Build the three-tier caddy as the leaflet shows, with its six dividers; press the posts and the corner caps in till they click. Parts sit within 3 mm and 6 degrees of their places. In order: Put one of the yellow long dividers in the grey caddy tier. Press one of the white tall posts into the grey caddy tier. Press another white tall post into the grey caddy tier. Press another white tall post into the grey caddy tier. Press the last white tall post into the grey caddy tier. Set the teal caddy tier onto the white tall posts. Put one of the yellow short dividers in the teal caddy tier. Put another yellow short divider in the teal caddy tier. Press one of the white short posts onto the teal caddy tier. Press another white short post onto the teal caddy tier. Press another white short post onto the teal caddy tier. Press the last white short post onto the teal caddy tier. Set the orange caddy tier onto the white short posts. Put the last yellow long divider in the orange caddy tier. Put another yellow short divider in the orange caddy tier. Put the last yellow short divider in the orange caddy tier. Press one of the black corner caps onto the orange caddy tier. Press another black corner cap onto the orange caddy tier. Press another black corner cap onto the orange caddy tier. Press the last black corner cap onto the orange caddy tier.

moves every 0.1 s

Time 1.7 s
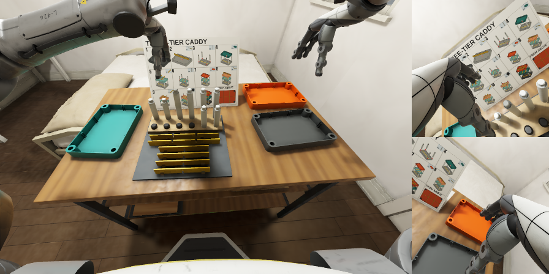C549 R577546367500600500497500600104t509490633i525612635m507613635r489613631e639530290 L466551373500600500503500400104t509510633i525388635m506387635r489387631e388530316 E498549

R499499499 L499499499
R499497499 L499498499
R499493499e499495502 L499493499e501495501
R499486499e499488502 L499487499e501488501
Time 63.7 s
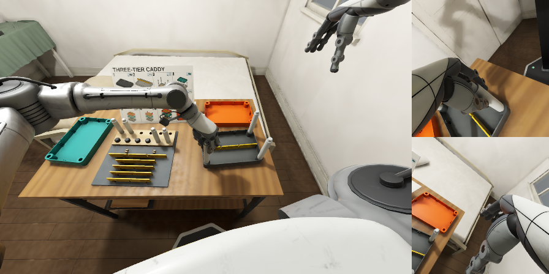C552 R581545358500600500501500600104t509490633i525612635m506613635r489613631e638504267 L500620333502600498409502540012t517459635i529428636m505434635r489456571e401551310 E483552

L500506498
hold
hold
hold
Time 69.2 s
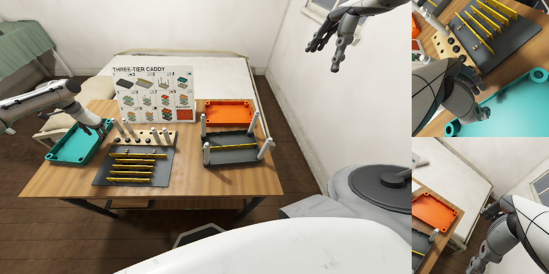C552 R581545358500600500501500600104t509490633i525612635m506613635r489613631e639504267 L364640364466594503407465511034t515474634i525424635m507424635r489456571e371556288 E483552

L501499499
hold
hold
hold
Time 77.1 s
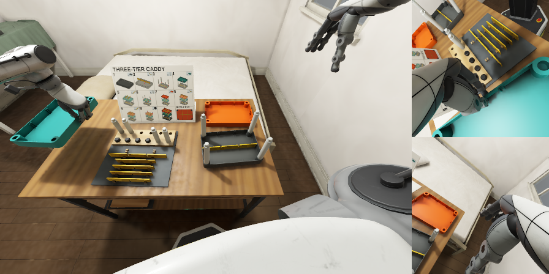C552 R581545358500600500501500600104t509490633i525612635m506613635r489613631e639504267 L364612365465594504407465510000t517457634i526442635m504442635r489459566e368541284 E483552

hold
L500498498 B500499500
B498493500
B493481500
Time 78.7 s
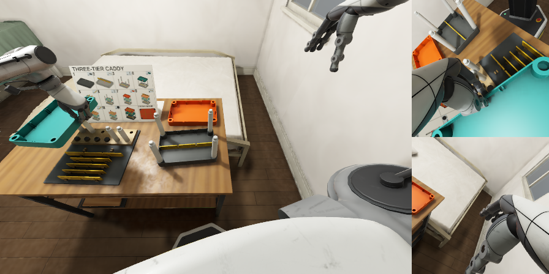C552 R581545358500600500501500600104t509490633i525612635m506613635r489613631e638504268 L364612364465594504407465510000t517457634i526442635m504442635r489459566e367541284 E483552

hold
hold
hold
hold
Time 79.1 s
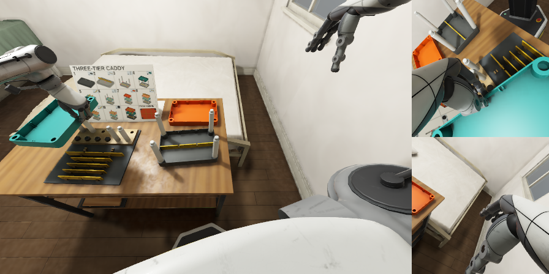C552 R581545358500600500501500600104t509490633i525612635m506613635r489613631e639504267 L364612364465594504407465510000t517457634i526442635m504442635r489459566e367541284 E483552

hold
hold
L502488499500494501500
L505477500500488501500
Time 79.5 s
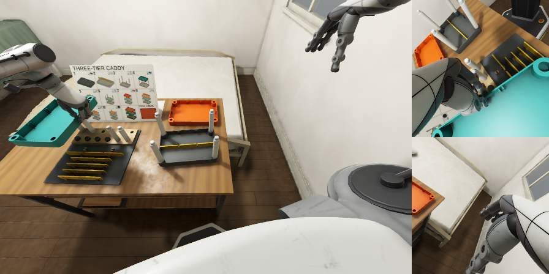C552 R581545358500600500501500600104t509490633i525612635m506613635r489613631e639504267 L365609364465594502407465505000t517457634i526442635m504442635r489459566e368540284 E483552

L511471501501484501500
L518474502501482501500
L526480503500480501500
L532485504500480501500e503487502
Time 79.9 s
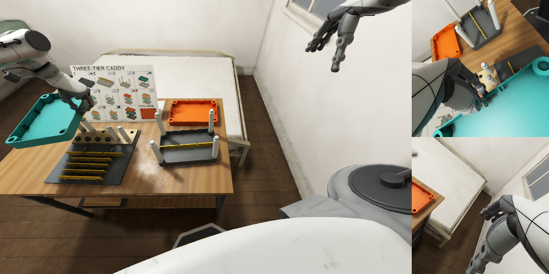C552 R581545358500600500501500600104t509490633i525612635m506613635r489613631e639504267 L373601366465593493409464480000t517457634i526442635m504442635r489459566e366534282 E483552

L539491505500481501500e505489504
L545494506500481501500e507491506
L549497506500480500500e509492509
L549497507501480500500e510492510
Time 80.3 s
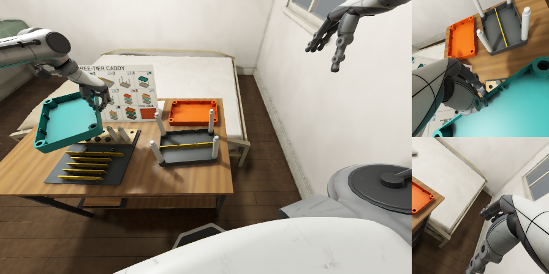C552 R581545358500600500501500600104t509490633i525612635m506613635r489613631e639504267 L392599368469593483418464456000t517457634i526442635m504442635r489459566e368530283 E483552

L549498506501481501500e512493512
L549498506500481501500e515493515
L548498506500481500500e516493515
L548498506500480500500e518492516
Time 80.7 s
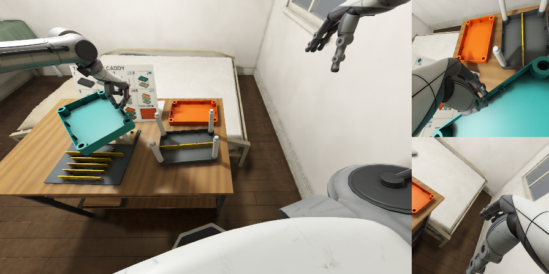C552 R581545358500600500501500600104t509490633i525612635m506613635r489613631e639504267 L412599371474594476433465435000t517457634i526442635m504442635r489459566e373527288 E483552

L548498506500480501500e521492518
L548498506500481501500e523493519
L548498506500481500500e525494520
L548498506500480500500e527494520
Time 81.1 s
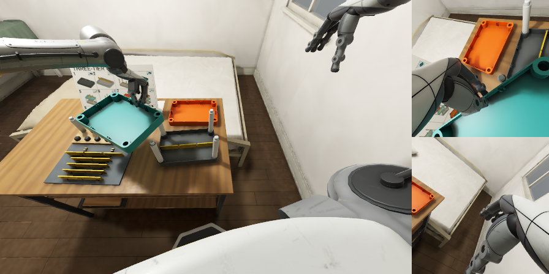C552 R581545358500600500501500600104t509490633i525612635m506613635r489613631e639504267 L433599374482594470454465419000t517457634i526442635m504442635r489459566e382523295 E483552

L548498506500480500500e530494521
L548498505500481501500e532494520
L547498505500481501500e534495520
L548498505500480500500e537495520
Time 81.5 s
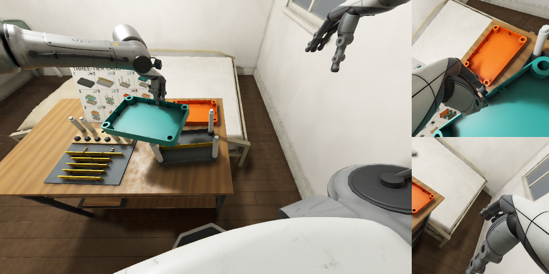C552 R581545358500600500501500600104t509490633i525612635m506613635r489613631e639504267 L453599377490594466478465409000t517457634i526442635m504442635r489459566e394521303 E483552

L548497506500480500500e539496519
L547498505500481500500e540498518
L542498505500483500500e539499516
L534498503500486500500e533500512
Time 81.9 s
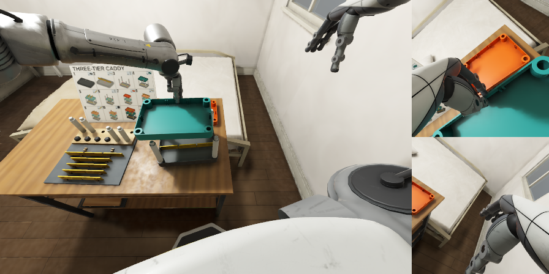C552 R581545358500600500501500600104t509490633i525612635m506613635r489613631e638504267 L472599379500594465502465406000t517457634i526442635m504442635r489459566e409519310 E483552

L519498501499492500500e521501507
L506498499499497500500
hold
hold
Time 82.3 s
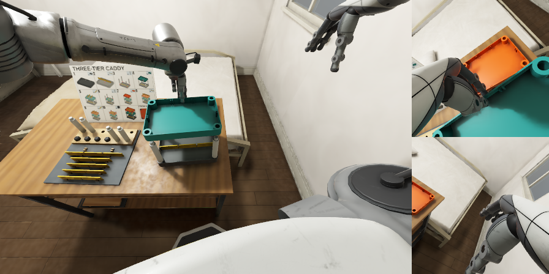C552 R581545358500600500501500600104t509490633i525612635m506613635r489613631e638504267 L475599380501594465507465406000t517457634i526442635m504442634r489459566e414518311 E483552

L499498498499500499500
hold
L500501498498501499500
L501508498497502499500
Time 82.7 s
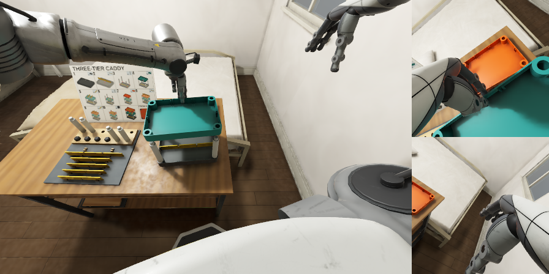C552 R581545358500600500501500600104t509490633i525612635m506613635r489613631e638504267 L475599380502593464506464407000t517457634i526442635m504442634r489459566e413519311 E483552

L501513498497502499500
L501514498
L500512498498501500500
L500510498
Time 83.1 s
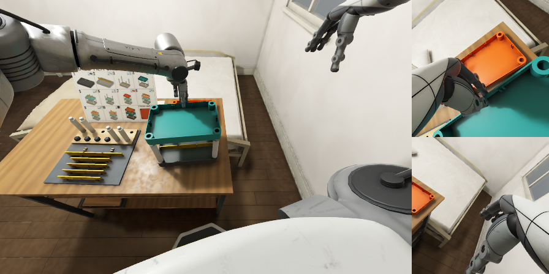C552 R581545358500600500501500600104t509490633i525612635m506613635r489613631e638504267 L476606379501593462504462408000t517457634i526442635m504442635r489459566e414523313 E483552

L500508498
L500507498
L500507498
hold
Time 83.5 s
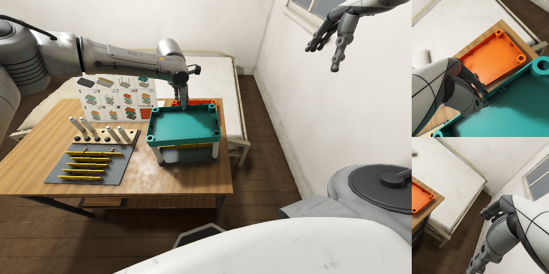C552 R581545358500600500501500600104t509490633i525612635m506613635r489613631e638504267 L476609379501593462504462408000t517457634i526442635m504443634r489459566e415526313 E483552

hold
hold
hold
L499499498499500499500
L498499498
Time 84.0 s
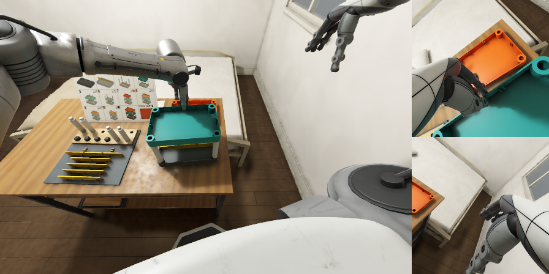C552 R581545358500600500501500600104t509490633i525612635m506613635r489613631e638504267 L476609379502593462504462408000t517457634i526442635m504443634r489459566e414526313 E483552

hold
hold
hold
L499499498500500500500
L500499498501500500500
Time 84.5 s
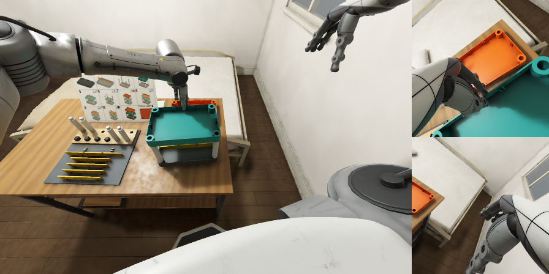C552 R581545358500600500501500600104t509490633i525612635m506613635r489613631e638504267 L476609379502593462504462407000t517457634i526442635m504443634r489459566e414526313 E483552

hold
hold
L499499498
hold
L499500498500500500500t505477490i497511495m501510495r500502502
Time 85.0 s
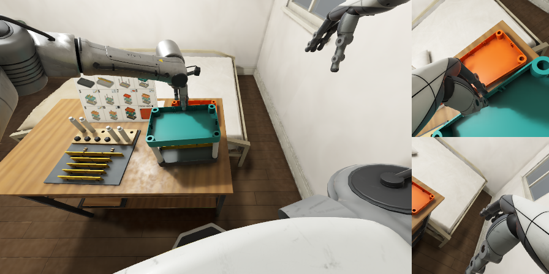C552 R581545358500600500501500600104t509490633i525612635m506613635r489613631e638504267 L476609379501593464504464407000t517457634i526442635m504443634r489459566e414526313 E483552

Lt502492498i499504499m500503499r500501501
Lt500501500i500499500m500499500r500499499
hold
Li500499500m500499500r500499499
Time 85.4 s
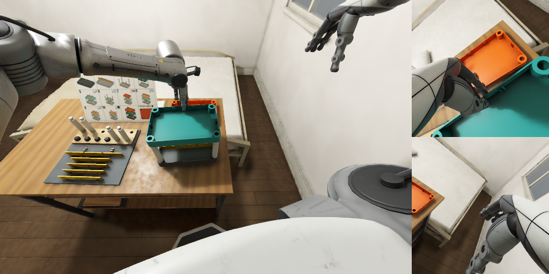C552 R581545358500600500501500600104t509490633i525612635m506613635r489613631e638504267 L476609379501593464504464407002t517460634i526441635m504441634r489459566e414526313 E483552

Lt500500499i500499500m500499500
Lt500502500i500497500m499497500
Lt499507500i500492500m500491501r500500502
Lt499508500i500490500m501490501r500499504
Lt499505500i500494500m502494500r501498504
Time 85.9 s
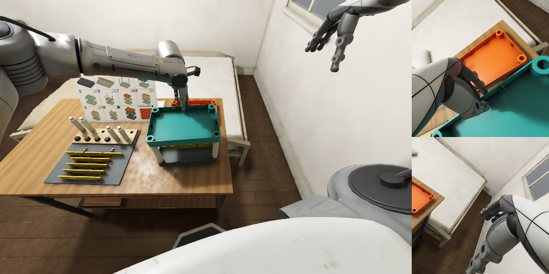C552 R581545358500600500501500600104t509490633i525612635m506613635r489613631e638504267 L476609379501593464504463407016t516465634i526433635m504433635r489459568e414526313 E483552

Li500499500m502499500
Lr500499502
hold
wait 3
L500496499
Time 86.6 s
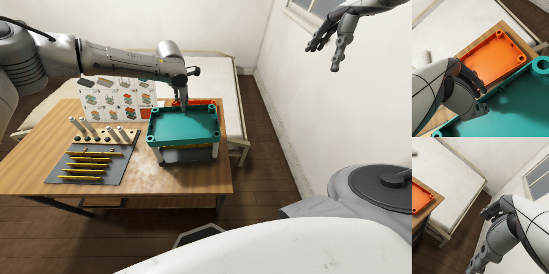C552 R581545358500600500501500600104t509490633i525612635m506613635r489613631e638504267 L476609379501593464504463407019t516467634i526432635m506432635r489457571e414526313 E483552

L499484499e503490499
L499469498e501482496
L497455497501500500500e499474493
L492451495501500500500
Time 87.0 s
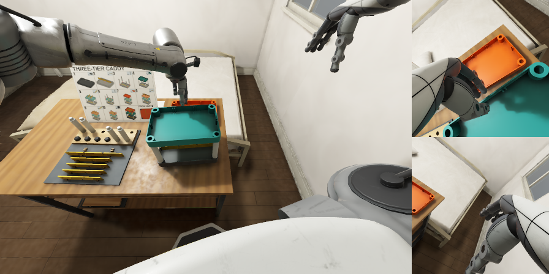C552 R581545358500600500501500600104t509490633i525612635m506613635r489613631e638504267 L475599379501593464504464407019t516467634i526432635m506432635r489457571e413519311 E483552

L476463490503500500500
L458484483505501500500
L448502478505501500500
L447511477505501500500e453501474
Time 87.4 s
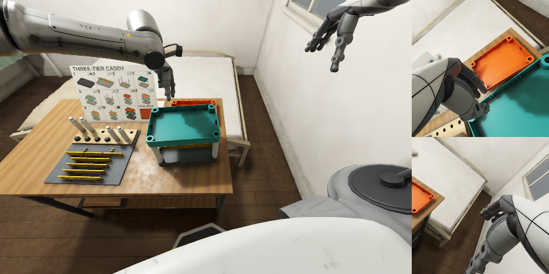C552 R581545358500600500501500600104t509490633i525612635m506613635r489613631e638504268 L461590374501595470503470405019t516467634i526432635m506432635r489457571e398512303 E483552

L449515477506501500500e456503473
L450515478506501500500e457507471
L450516478505501500500e458510469
L449516478505501500500e460512467
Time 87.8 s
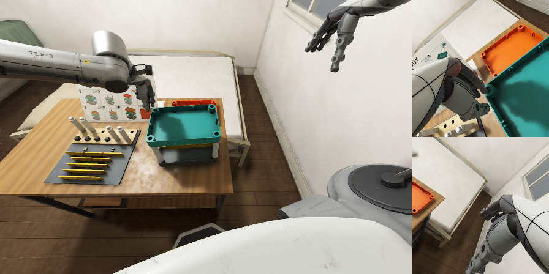C552 R581545358500600500501500600104t509490633i525612635m506613635r489613631e639504267 L441597365501598479502479402019t516467634i526432635m506432635r489457571e379514290 E483552

L449516477506501500500e461513464
L449516477506501500500e463515462
L449516477506501500500e466515460
L450516478506501499500e469514458
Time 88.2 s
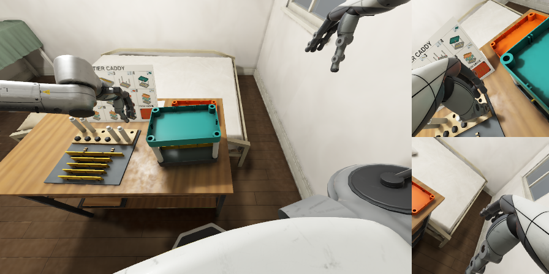C552 R581545358500600500501500600104t509490633i525612635m506613635r489613631e639504267 L420604357500599487500487401019t516467634i526432635m506432635r489457571e364520274 E483552

L450516478506501499500
L449516478506500500500
L449516477506500500500
L449516477506501500500
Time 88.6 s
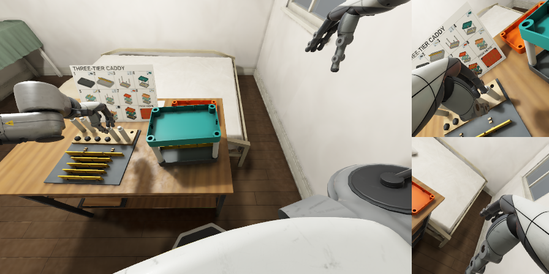C552 R581545358500600500501500600104t509490633i525612635m506613635r489613631e639504268 L399610349500600496499496400019t516467634i526432635m506432635r489457571e353526255 E483552

L449516478506501500500
L450517478506501500500e489509461
L452522479506501499500e491512465
L457529481505501499500e493516473
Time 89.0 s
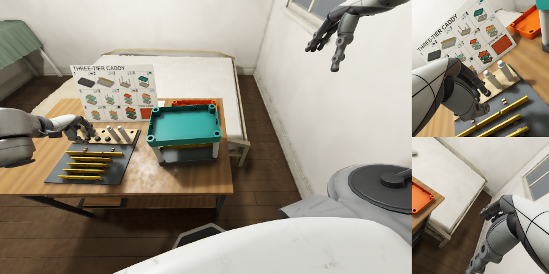C552 R581545358500600500501500600104t509490633i525612635m506613635r489613631e639504268 L379618341501600505497505400019t516467634i526432635m506432635r489457571e348531238 E483552

L466539484504500500500
L476546489503500500500
L487545493502500500500
L494537496
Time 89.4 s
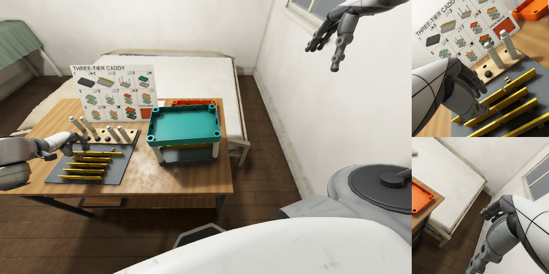C552 R581545359500600500501500600104t509490633i525612635m506613635r489613631e639504268 L368635336501600509497509400019t516467634i526432635m506432635r489457571e346542234 E483552

L499520498
L501506499501500500500
hold
L501499500
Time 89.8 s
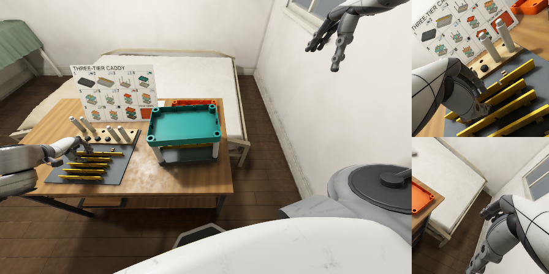C552 R581545358500600500501500600104t509490633i525612635m506613635r489613631e639504268 L368641336501600509497509400019t516467634i526432635m506432635r489457571e346548233 E483552

Lt500499500i500501500m500501500
Lt500497500
Lt501485496i499507498m500507497r500499498
Lt500498500i500502500m500502500r501500500
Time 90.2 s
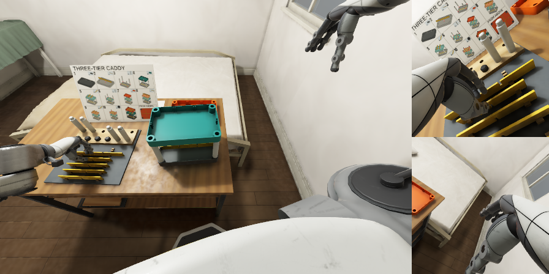C552 R581545358500600500501500600104t509490633i525612635m506613635r489613631e639504268 L368641336501600509497509400011t516462633i525434635m506435634r489457571e346548233 E483552

Lt500493498i500503499m500503499r500500499
Lt501486495i499507498m500507498r500500497
L500500499t499502501i500499501m500499501r500500501
L501503499t498509503r500500502
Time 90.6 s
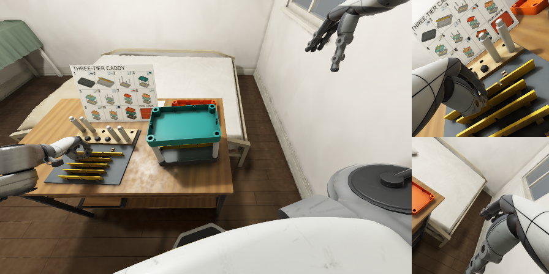C552 R581545358500600500501500600104t509490633i525612635m506613635r489613631e639504268 L368641336501600509497509400000t518452631i525439634m506440633r489456569e346548233 E483552

L501506500501500500500
L501510500
L501511499
L500508498
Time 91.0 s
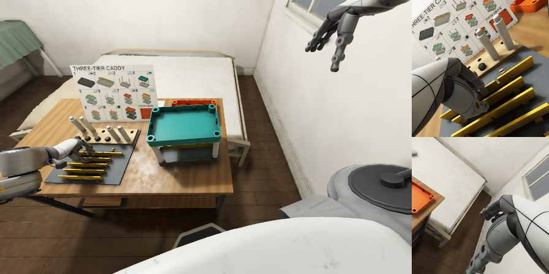C552 R581545358500600500501500600104t509490633i525612635m506613635r489613631e639504268 L368645336501599510497510401012t516463634i525435636m506435635r489456571e346552234 E483552

L500502499
hold
hold
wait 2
L501499500
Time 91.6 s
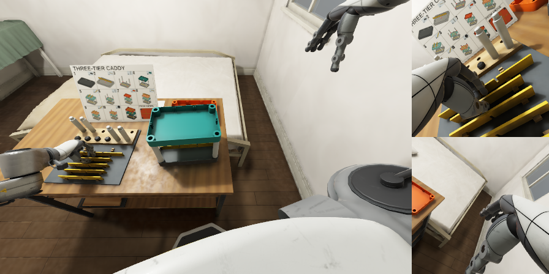C552 R581545358500600500501500600104t509490633i525612635m506613635r489613631e639504268 L368645336501599510497510401012t516464634i525435636m506435635r489456571e346552233 E483552

hold
L501499500
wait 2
L500501499t500497500i500502500m500501500
L500503499t501494500i500505500m500505500
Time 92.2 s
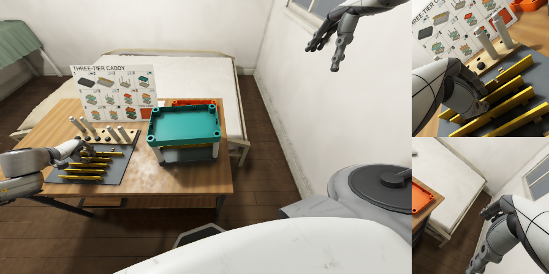C552 R581545358500600500501500600104t509490633i525612635m506613635r489613631e639504268 L368646336501599510497510401011t516463634i525436636m506436635r489456571e346553234 E483552

L500503499i500505500
Lt501495500i500506500m500504500
Li500506500m500504500
Lt500495498i500502499m500501499
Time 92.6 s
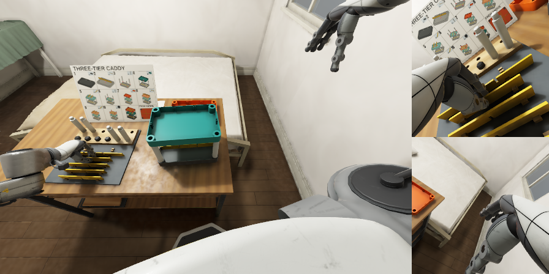C552 R581545359500600500501500600104t509490633i525612635m506613635r489613631e639504268 L368646337501599511497511401001t517459635i526441636m506441635r489456571e346553234 E483552

Lt501486495i499505497m500505497r500500497
Lt502478490i498508495m500508495
Lt502478491i497510496r500500497
Lt502479491i497511496m499509496r500500497
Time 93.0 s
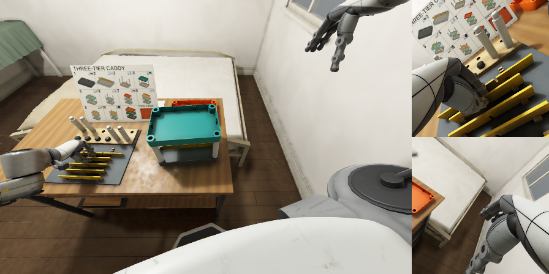C552 R581545359500600500501500600104t509490633i525612635m506613635r489613631e639504268 L368646336501599511497511401000t517456634i526441635m507441634r489456568e346553234 E483552

Lt502479492r500500497
Lm499507497r500503500
Lr500503500
Lr500503501
